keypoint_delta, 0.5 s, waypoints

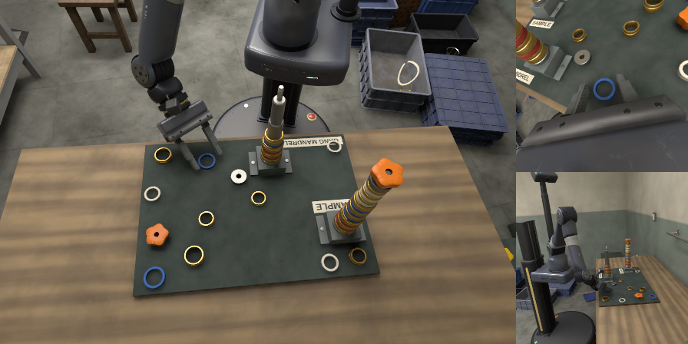R -95 642 380, 48 65 -59, -77 -1 -64, 54. Base. Camera 674, 4 88 47, 100 -4 0

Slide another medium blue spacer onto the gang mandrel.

R500505501481500483518499514 B500500500
